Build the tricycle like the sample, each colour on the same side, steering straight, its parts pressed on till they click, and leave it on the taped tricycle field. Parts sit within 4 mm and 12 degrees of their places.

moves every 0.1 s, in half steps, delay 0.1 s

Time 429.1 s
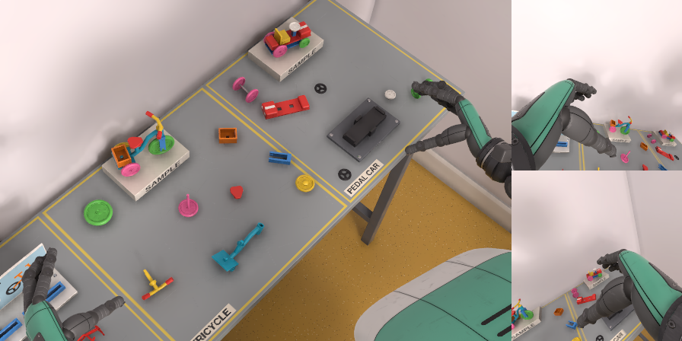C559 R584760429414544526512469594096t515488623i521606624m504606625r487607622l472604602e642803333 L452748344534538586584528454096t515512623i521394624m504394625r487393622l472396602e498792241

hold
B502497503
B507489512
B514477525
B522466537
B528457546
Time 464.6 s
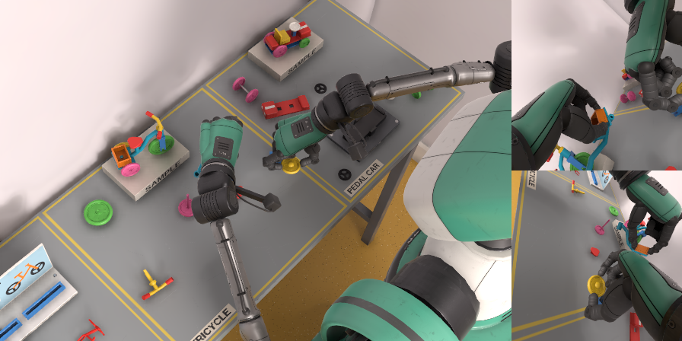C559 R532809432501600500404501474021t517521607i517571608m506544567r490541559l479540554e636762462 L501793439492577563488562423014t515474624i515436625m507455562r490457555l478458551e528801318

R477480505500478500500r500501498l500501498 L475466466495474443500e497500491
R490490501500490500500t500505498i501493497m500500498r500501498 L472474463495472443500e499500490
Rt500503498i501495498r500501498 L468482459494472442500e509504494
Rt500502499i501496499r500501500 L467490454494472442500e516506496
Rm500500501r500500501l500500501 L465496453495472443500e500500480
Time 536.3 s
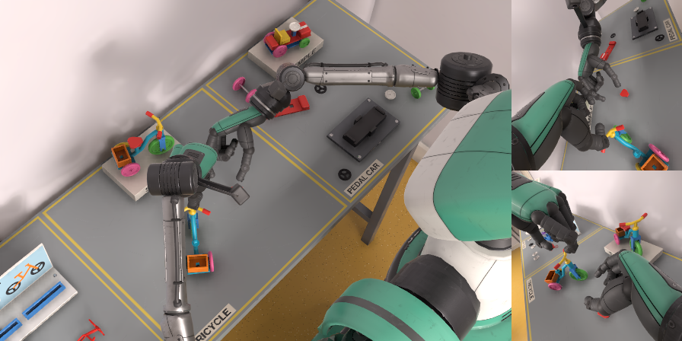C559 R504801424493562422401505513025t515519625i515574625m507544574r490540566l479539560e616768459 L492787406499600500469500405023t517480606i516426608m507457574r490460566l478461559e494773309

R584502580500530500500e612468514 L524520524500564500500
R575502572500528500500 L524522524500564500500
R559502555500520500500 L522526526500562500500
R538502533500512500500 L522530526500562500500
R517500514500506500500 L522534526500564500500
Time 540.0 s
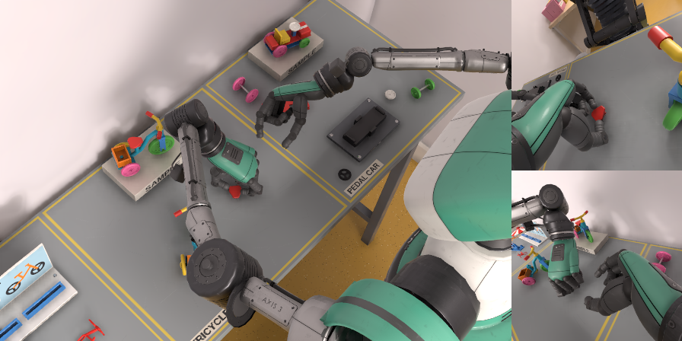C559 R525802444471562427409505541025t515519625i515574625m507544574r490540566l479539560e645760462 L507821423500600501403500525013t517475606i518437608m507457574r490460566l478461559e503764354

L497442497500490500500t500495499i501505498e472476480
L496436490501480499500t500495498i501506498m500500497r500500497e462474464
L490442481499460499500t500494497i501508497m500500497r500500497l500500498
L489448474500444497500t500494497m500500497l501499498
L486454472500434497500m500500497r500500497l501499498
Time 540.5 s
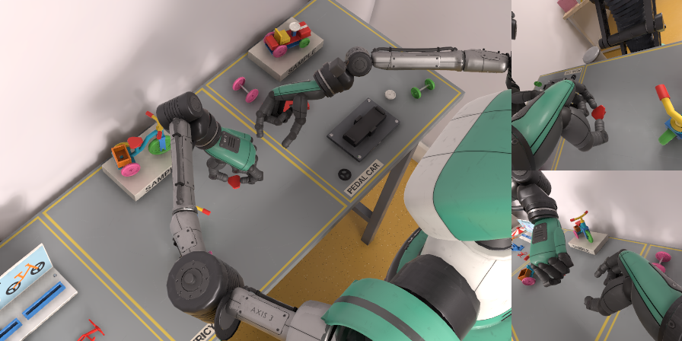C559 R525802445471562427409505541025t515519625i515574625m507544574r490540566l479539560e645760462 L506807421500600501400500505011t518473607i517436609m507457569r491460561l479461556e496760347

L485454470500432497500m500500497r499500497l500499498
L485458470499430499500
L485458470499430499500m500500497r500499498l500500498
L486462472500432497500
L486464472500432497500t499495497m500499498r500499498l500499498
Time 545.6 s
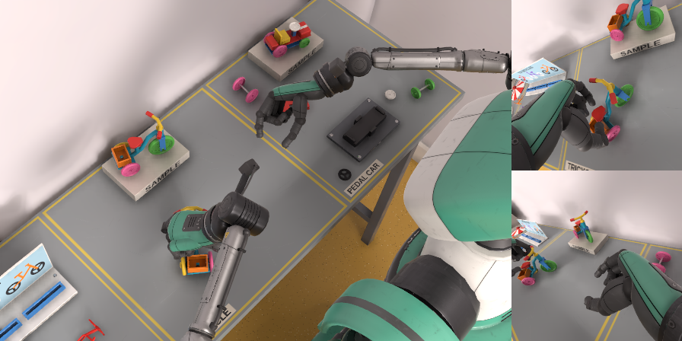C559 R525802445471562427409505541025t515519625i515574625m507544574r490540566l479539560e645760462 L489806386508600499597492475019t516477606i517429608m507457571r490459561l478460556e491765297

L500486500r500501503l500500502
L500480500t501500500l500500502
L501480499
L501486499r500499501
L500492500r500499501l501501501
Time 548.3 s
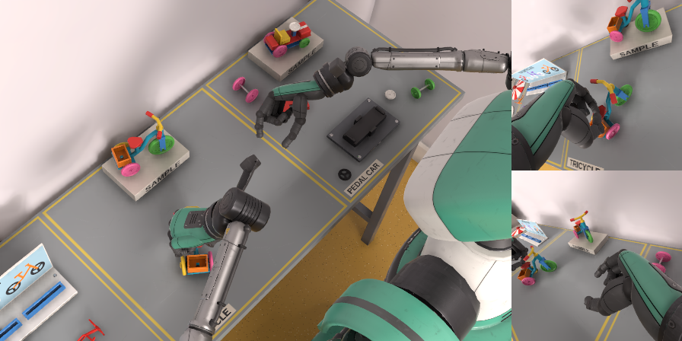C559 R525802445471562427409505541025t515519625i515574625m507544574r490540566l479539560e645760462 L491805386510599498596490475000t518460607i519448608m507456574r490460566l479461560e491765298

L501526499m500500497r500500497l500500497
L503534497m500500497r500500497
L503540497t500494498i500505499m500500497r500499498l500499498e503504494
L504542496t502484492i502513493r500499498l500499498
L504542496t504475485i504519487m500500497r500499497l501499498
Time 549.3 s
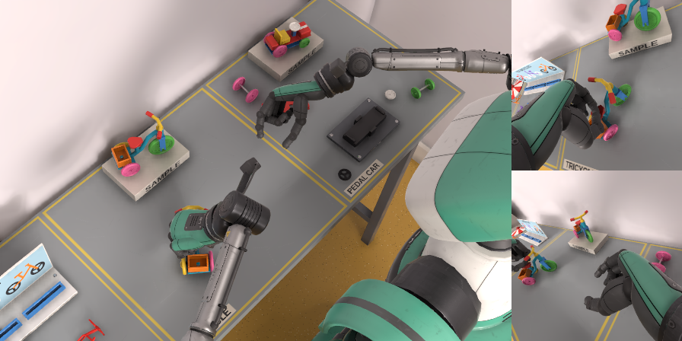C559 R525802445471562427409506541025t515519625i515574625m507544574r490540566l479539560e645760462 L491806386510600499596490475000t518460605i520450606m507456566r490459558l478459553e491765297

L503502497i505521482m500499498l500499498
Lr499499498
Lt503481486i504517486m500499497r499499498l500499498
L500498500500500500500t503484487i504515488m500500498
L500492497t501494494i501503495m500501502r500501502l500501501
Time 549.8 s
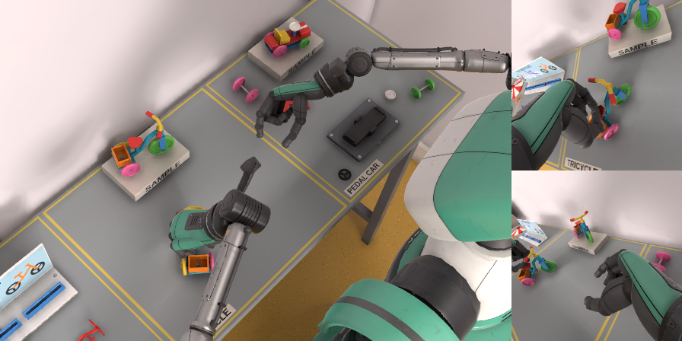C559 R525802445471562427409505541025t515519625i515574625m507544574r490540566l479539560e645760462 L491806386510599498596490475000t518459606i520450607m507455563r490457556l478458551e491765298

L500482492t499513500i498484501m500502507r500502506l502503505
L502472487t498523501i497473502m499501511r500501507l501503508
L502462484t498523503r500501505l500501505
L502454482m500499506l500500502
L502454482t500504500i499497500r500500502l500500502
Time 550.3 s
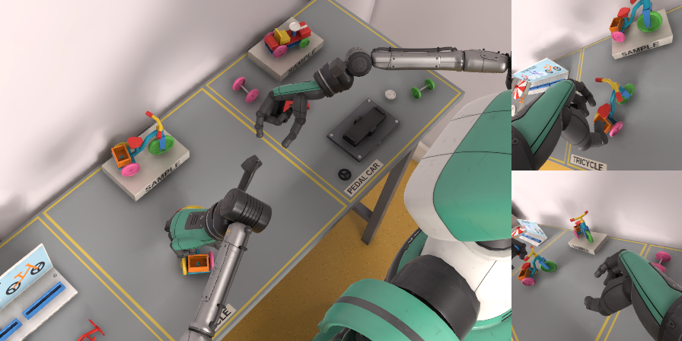C559 R525802445471562427409505541025t515519625i515574625m507544574r490540566l479539560e645760462 L491801384510599498596490475022t516478606i517427608m506457572r490459562l478461557e491763296

L502466487r500500502
L493478490i500501500r500500502
L475486488503498500500t501499500r500500502l501500501
L452488482506496500500
L432490476510494502500
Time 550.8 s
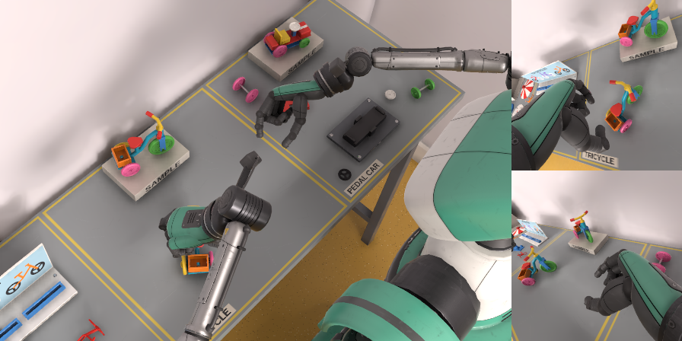C559 R525802445471562427409505541025t515519625i515574625m507544574r490540566l479539560e645760462 L489793381510599499597490476027t516482606i516424608m507456574r490459565l478461559e490760293

L418490473513494502500t500499500i500501499
L413490473513494502500
L417492475510494502500
L434494481508494503500
L456496487507496502500
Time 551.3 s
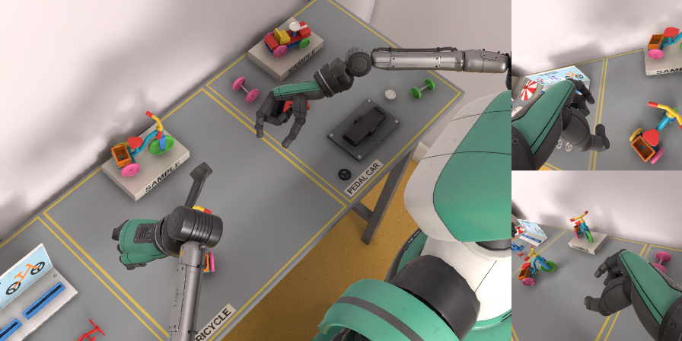C559 R525802444471562427409505541025t515519625i515574625m507544574r490540566l479539560e645760462 L469790375509599508598493480026t517481606i516425607m507456574r490459566l479461559e492752280

L479498493
L493498498
hold
hold
hold
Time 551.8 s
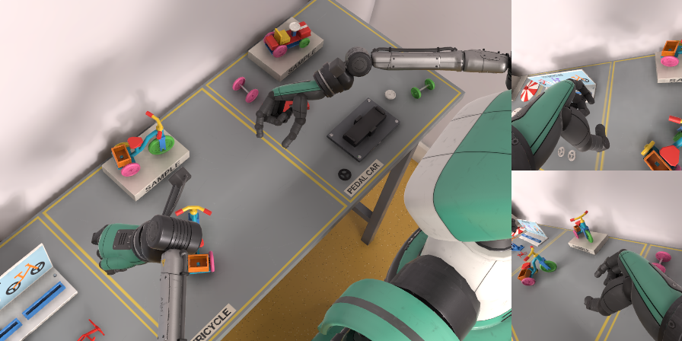C559 R525802445471562427409505541025t515519625i515574625m507544574r490540566l479539560e645760462 L463790373508599512598494482025t517481606i516425607m507456574r490459566l479461559e493750278

hold
hold
L503500500
hold
hold
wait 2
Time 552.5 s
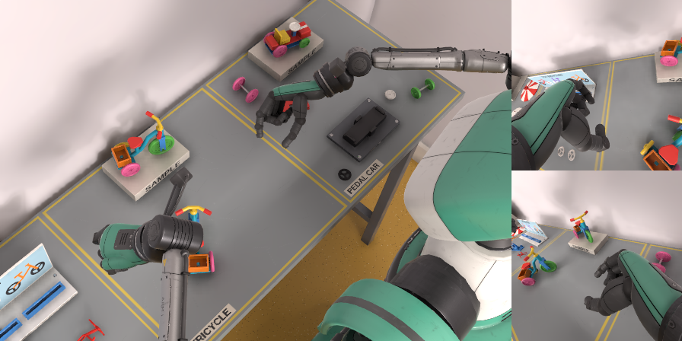C559 R525802445471562427409505541025t515519625i515574625m507544574r490540566l479539560e645760462 L464790373508599512598494482025t517481606i516425607m507456574r490459566l479461559e493750278

hold
hold
hold
hold
hold
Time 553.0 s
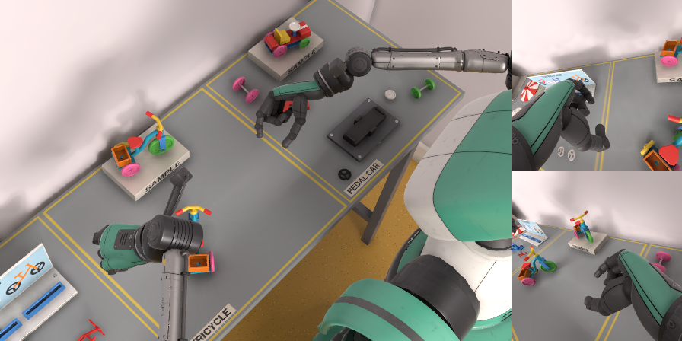C559 R525802445471562427409505541025t515519625i515574625m507544574r490540566l479539560e645760462 L464790373508599512598494482025t517481606i516425607m507456574r490459566l479461559e493750278

done
